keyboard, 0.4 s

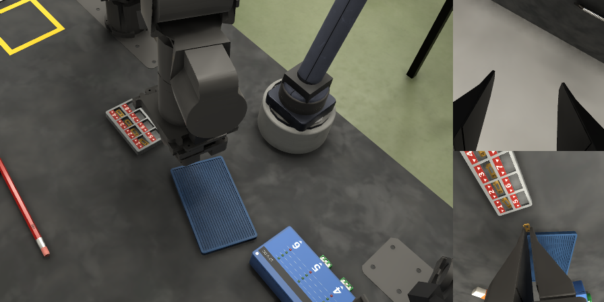R -16 566 414, 3 100 -9, 86 2 50, 5. L 128 460 84, -83 44 -34, 50 35 -79, 75. Camera 1457, 8 82 57, 99 -10 0

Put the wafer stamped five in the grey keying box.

R> a12 f11 w21 i4 q8 j1 x1
